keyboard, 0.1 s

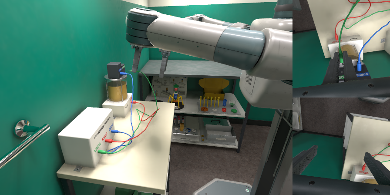R 92 307 1043, -17 99 3, -20 0 -98, 128. L -68 250 913, -23 97 4, -20 0 -98, 10. Camera 490, -1 41 91, 100 3 0

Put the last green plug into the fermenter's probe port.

L> a1 x10
